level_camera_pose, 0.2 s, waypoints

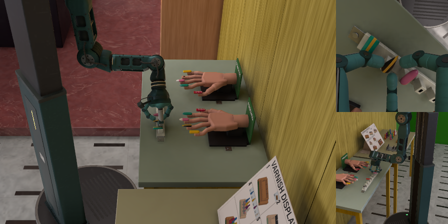R -8 1120 1322, 0 100 -7, -17 7 98, 28, tips 0 -23 137, 19 11 136, -19 11 137. Base. Camera 1151, 2 63 78, 100 -3 0
R498780580500600493483507598028t500500500i500500500m500500500 B500500500

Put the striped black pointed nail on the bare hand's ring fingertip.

R498780580500600493483507598011t500511500i491495501m509495500
